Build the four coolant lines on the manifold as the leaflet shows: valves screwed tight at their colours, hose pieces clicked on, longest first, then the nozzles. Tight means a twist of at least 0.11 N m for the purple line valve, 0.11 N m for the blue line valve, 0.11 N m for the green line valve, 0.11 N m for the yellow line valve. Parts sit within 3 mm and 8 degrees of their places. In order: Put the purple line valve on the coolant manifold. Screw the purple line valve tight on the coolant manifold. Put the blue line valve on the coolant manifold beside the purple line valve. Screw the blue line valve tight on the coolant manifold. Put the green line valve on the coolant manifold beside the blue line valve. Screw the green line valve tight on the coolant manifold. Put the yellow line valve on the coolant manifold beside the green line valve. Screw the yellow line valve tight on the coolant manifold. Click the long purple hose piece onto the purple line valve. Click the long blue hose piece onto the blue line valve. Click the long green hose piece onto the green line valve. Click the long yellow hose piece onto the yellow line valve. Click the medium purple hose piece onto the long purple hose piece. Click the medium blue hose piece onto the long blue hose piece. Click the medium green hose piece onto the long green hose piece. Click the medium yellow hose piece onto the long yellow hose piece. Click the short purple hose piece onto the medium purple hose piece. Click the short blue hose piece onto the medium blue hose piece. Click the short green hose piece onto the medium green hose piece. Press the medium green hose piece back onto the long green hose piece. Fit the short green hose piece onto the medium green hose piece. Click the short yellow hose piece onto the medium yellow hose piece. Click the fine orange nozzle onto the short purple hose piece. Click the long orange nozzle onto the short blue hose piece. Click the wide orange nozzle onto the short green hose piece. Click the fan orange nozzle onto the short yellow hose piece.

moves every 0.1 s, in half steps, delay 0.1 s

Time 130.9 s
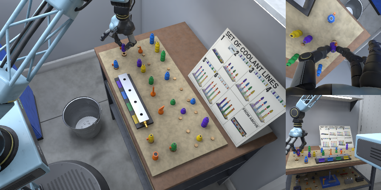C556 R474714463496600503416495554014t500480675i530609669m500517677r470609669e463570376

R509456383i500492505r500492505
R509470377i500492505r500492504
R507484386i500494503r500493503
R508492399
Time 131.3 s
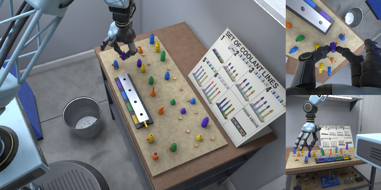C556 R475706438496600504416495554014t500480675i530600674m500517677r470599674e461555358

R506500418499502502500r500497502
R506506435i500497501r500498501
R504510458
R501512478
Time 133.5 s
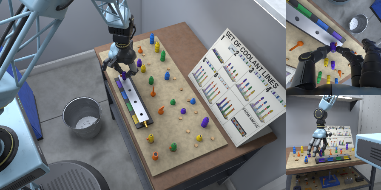C556 R476716420497600500416498555014t500480675i530595676m500517677r470595676e462553354

R500508500
R500512500
R500512500
R500506500501500498500
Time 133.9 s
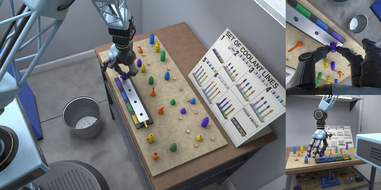C556 R476718420497600500416498555014t500480675i530595676m500517677r470595676e462554355

hold
hold
R502504501500524500500
R502502501500550500500
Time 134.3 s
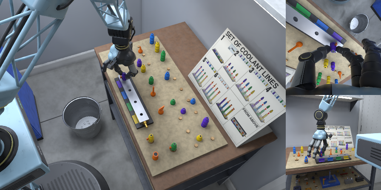C556 R476718420498600501416498554014t500480675i530595676m500517677r470595676e462554355

R500502500500578500500
R500502500500600500500
R500502500500608500500
R499502502500610500500
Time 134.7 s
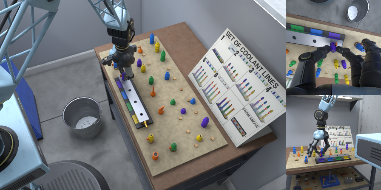C556 R476719419498600502467498594014t500480675i530595676m500517677r470595676e453550362

R499502502500610500500
R499502502500610500500
R497502500500610500500
R496502502500610500500
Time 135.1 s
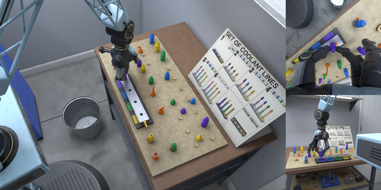C556 R476719419500600502538498593014t500479675i530595676m500517677r470595676e446549368

R496502502500610500500
R495502504500608500500
R495502504500608500500
R495502506500610500500
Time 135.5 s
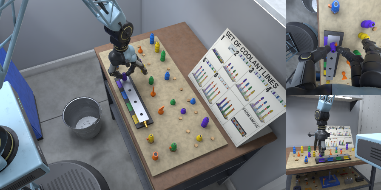C556 R476719418501600502597498525014t500480675i530595676m500517677r470595676e433548377

R495502506500610500500
R495502506500608500500
R494502508500608500500
R496502509499610502500
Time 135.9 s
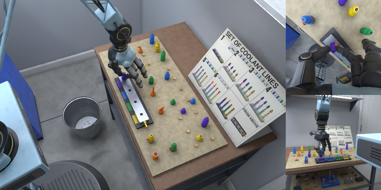C556 R476719418502600500589498454014t500480675i530595676m500517677r470595676e425550384

R496502509499608502500
R496502509500604500500
R496502509500602500500
R496502509500600500500
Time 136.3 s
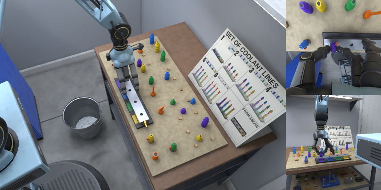C556 R476719418501600498528498404014t500481675i530595676m500518677r470595676e414554393

R496502509500586500500
R496500509502566501500
R496500509502540501500
R496500509500516500500
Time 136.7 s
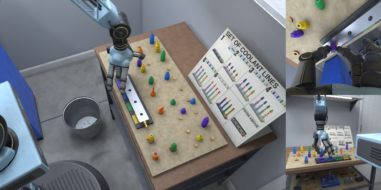C556 R476719418500600498464498407014t500481675i530595676m500518677r470595676e407558399

hold
hold
Rt500517493m500471487
Rt500504499m500493498
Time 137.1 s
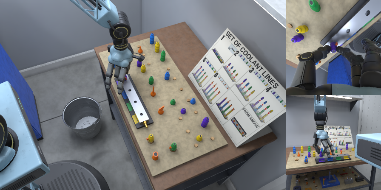C556 R476719418501600497458498409014t500481675i530595676m500518677r470595676e405559400

R496498509t500499500m500499500
R494496508m500499500
R496488505t500498500m500499499
R500478503502492501500t500498500m500499499
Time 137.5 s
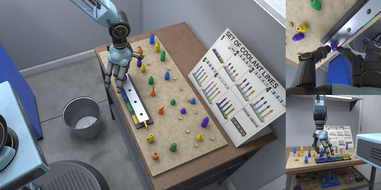C556 R475718419500600497458498409018t500480675i530595676m500522679r470595676e405559400

R500478503499462502500t500496500m500502499
R502486501494430501500t500493501i500512494m500506500r500512494
R502494501487408500500t500493501i500517491m500506500r500520489
R500498503483396500500i500520488m500504500r500520488
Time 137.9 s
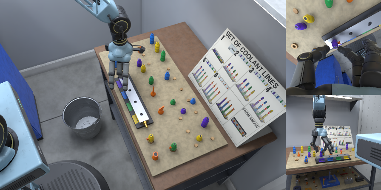C556 R475714420501600495494495400026t500476675i530601673m500525678r470601673e406555397

R498500503487392498500t500497500i500516489m500501500r500516489
R497500500492392497500t500498500i500513490r500511491
R498500496497392498500i500508493r500507494
R499500494500392497500i500505496r500504496
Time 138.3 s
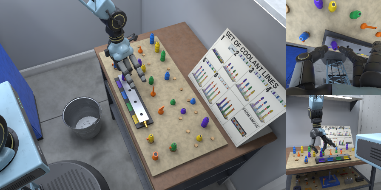C556 R475714420510599490569486429032t500472676i530621660m500527678r470621660e407553394

R499500494501392498500
R499498494500394500500r500502499
R501498496500404500500
R501500496502412501500
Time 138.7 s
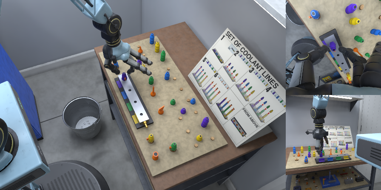C556 R475714420515599501598485510032t500471676i530625657m500527678r470625656e420546381

R501500496502418501500
R502500494502422501500
R502500497502426501500
R504500495500428500500
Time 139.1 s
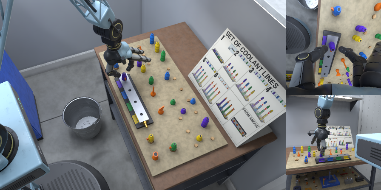C556 R475714420512599509579485560032t500471676i530625657m500527678r470625657e430544373

R504500495499426502500
R502500497500426503500
R505500496500426503500
R505502496500426503500
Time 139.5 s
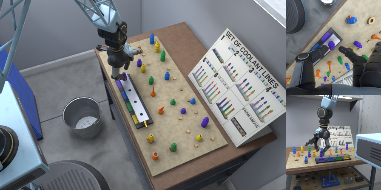C556 R475714419506599513534486593032t500471676i530625657m500527678r470625657e443544362

R503502500500426503500
R503502500500422503500
R504500498500414503500
R504502498500410503500e579540439
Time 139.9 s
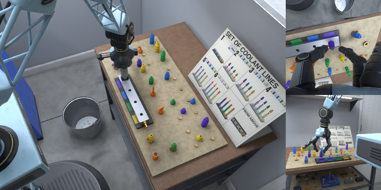C556 R475714419497599514475486596032t500471676i530625657m500527678r470625657e457548351

R504502501500406503500
R502502501500402503500
R500500503502402501500
R500502503500402500500
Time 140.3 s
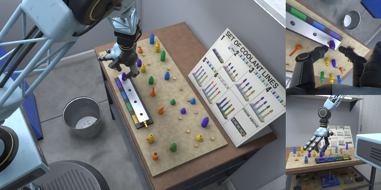C556 R476714419488599508417486554032t500471676i530625657m500527678r470625657e473557340

R500502503499402502500
R500504503499402502500
R500512503499402502500
R498522503500404500500
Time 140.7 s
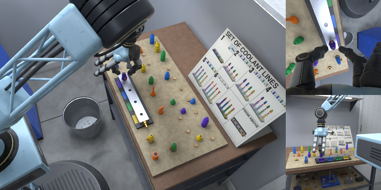C556 R476715420486599498403486483032t500471676i530625657m500527678r470625657e483567336

R498528503500430500500e527546510
R499524502500464500500e518532509
R500516500500486500500e507514508
hold
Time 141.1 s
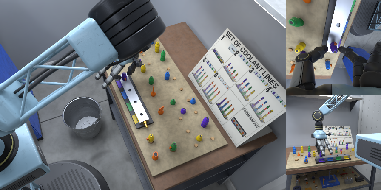C556 R476720420488599492420486442032t500471676i530625657m500527678r470625657e489577337

hold
hold
Rt500502500m500498500
Rt500505500m500495500
Rt500509500m500491500
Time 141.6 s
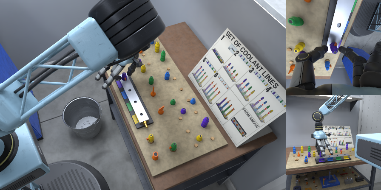C556 R476720420488599492420486442030t500472676i530625657m500526678r470625657e489577338

Rt500511500m500489500
Rt500503499m500495498r500499501
Rt500509496i500497503m500482492r500496503
Rt500519490i500493506m500467482r500493506
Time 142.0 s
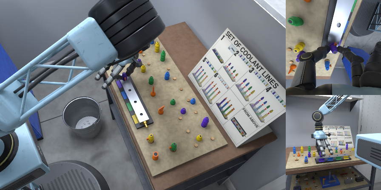C556 R476720420488599492420486442018t500479676i530625657m500521679r470625657e489577338

Rt500525488i500491507m500460478r500493506
R501498498500506500500t500523488i500490508r500492506
R501498498500528500500t500525488i500493505m500460478r500492506
R504498498500552500500i500497502r500492506
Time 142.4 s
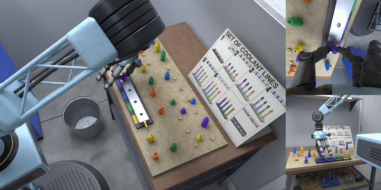C556 R476721420488599492419486443014t500480674i530612667m500519677r470617664e489577338

R502498497500578500500i500498501r500492505
R504498495498594499500i500497502r500492505
R502498494498600499500i500496503
R500498493501600498500i500496503r500494503
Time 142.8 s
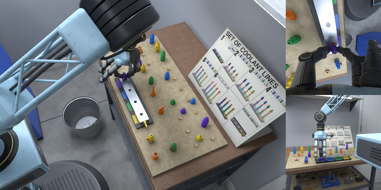C556 R476721420486599499401486493014t500481674i530608670m500519677r470606671e485571338

R500498493501600498500i500499501
R500498493500598500500i500502499r500495502
R498498493500596500500r500495502
R498498493500596500500r500495502
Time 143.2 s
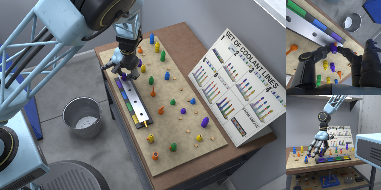C556 R476721419489599509423486562014t500481674i530606672m500519677r470600674e475561342

R498498493498596499500
R496498495498592499500
R496498495500586500500
R495498496500582500500
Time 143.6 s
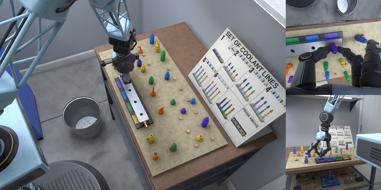C556 R476721419497599514482486597014t500481674i530608670m500519677r470595676e461552353

R497496498498582499500
R496496499498580499500
R496496499498580499500
R496496499501580498500
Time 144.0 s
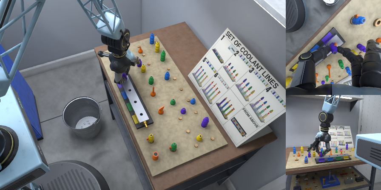C556 R476721418506599513542486590014t500481674i530608670m500519677r470595676e447548365

R494496501500580497500
R496496502498580499500
R496496502500584500500
R498496503500586500500
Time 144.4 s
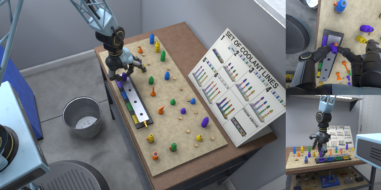C556 R475721418512599507586486550014t500481674i530608670m500519677r470595676e432548377

R498496503498592499500
R496496505498600499500
R498496506500604500500
R501496506500606500500
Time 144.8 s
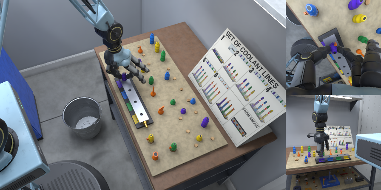C556 R475721418514599497597486482014t500481674i530608670m500519677r470595676e418551389

R501496506498608499500
R501498506498608499500
R504496505500608500500
R505496504500608500500
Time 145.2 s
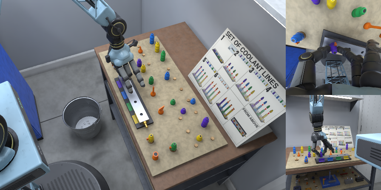C556 R475721418506599487545486412014t500481674i530608670m500518677r470595676e405561402

R506496502500604500500
R504496501500584500500
R504496501500558500500
R503496500500530500500
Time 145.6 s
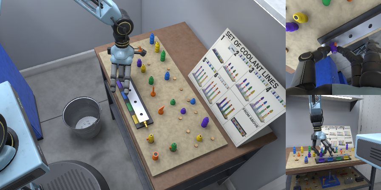C556 R476721418497599486482486403014t500481674i530608670m500518677r470595676e403566406

hold
R503496500
hold
R503496500500500500500t500518492m500471486
R503494500t500505498m500491497
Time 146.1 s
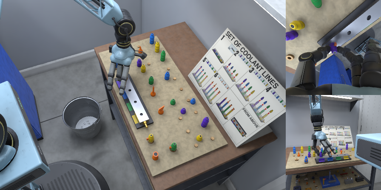C556 R476721418496599486469486406014t500481674i530608670m500519677r470595676e402567407

Rt500499500m500500501
R503494500m500500499
R503490500500498500500t500500499m500500499
R500484500500494500500t500499500m500500499
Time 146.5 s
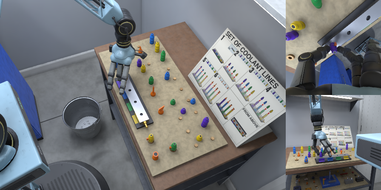C556 R476721418496599486469486406019t500479675i530608670m500521678r470595676e402567407

R497476500500482500500t500497500m500502500
R497474500500452500500t500494501i500506496m500504500r500511494
R496480502500422500500t500494501i500509494r500517491
R495488504500404500500t500495501i500512491m500504501r500517490
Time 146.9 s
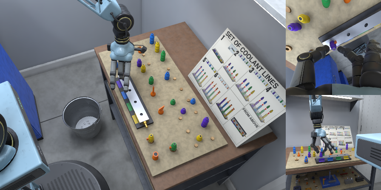C556 R476716419499599486495486401025t500475675i530611668m500524678r470601673e401563404

R495496504500394497500i500510492r500515490
R496500502500392497500i500508493r500513490
R497500498500392500500r500510492
R498500496500392500500t500499500i500504496r500506495
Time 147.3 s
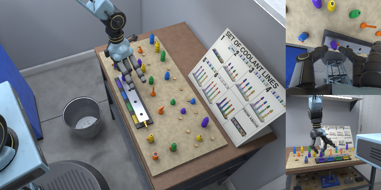C556 R475715420510599489568485428031t500472676i530621660m500527678r470620661e404555397

R499500494501396498500i500505496
R498498496501400498500
R501498496502406501500i500503497
R502500494502412501500
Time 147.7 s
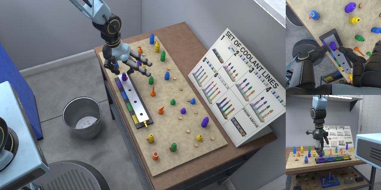C556 R475715420515599499599485498032t500471676i530624657m500527678r470624657e414548386

R504500495500418500500
R502498497500422500500
R502498497500424503500
R504500495500426503500
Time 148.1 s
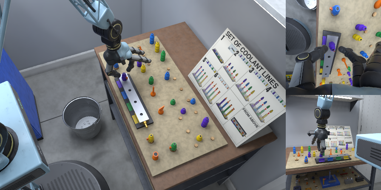C556 R475715420513599508581485557032t500471676i530625657m500527678r470624657e427544375

R504500495502426501500
R501502496502426501500
R504502495499428502500
R505500496499428502500
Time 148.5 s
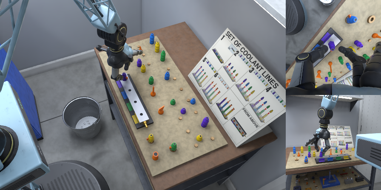C556 R475715419506599513537485592032t500471676i530625657m500527678r470624657e441544364

R503500500500424503500
R502502497500422503500
R504502498500416503500
R503502500500408503500
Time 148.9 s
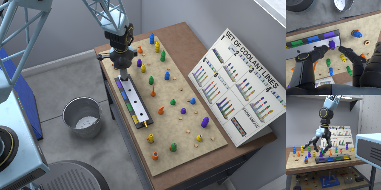C556 R476715419498599514479486597032t500471676i530625657m500527678r470624657e455547353

R504500501499404502500
R504500501499404502500e574548450
R502502501500404503500
R502502501500402503500
